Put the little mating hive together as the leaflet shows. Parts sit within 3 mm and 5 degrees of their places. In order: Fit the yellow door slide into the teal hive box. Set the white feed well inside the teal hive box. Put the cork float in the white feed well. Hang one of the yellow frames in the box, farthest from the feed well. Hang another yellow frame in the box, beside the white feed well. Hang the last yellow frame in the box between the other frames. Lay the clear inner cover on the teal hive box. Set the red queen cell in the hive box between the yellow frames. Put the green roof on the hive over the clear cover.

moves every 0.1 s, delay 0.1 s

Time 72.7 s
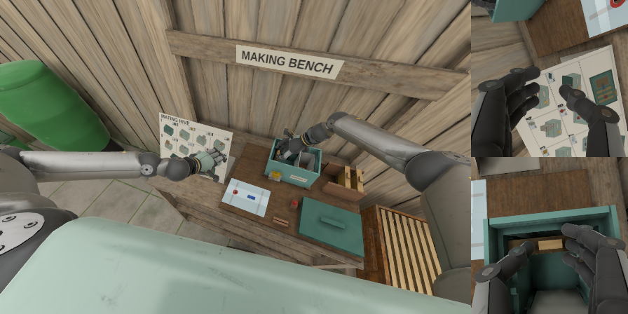C554 R558664373450584520538501592043t500470645i523526646m500530647r477526646e608575289 L480646348545567559442572462025t500522645i523479647m500479647r477479647e372573294 E512554

hold
R500501499t500502500i500500501m500498500
Rt500504500r500499500
Rt500508498i500495500m500496499r500497499
Rt500511498i500494499m500495499r500495499
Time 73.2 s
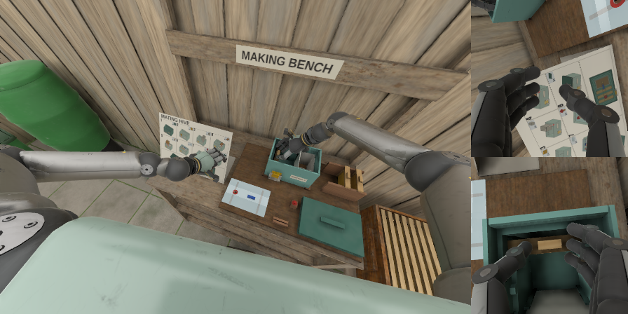C554 R558664373450584520538501592045t500468645i523531647m500530647r477527646e608575289 L480646348545567559442572462025t500522645i523479647m500479647r477479647e372573294 E512554

Ri500493499m500495499
Rt500498501i500498501m500500501r500503501
Rt500494502
Rt500493502i500502501
Rt500494501
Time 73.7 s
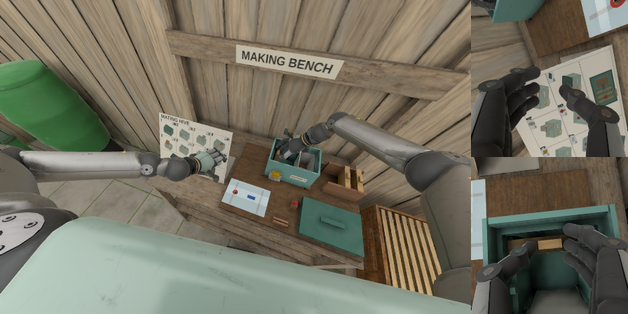C554 R558664373450584520539501592037t500473645i523527646m500527646r477527647e608575289 L480646348545567559442572462025t500522645i523479647m500479647r477479647e371573294 E512554

R499500499t500495501
R499495498
R500488498i500502501m500502501
R502478499t500501500i500501500m500501500
R504473497
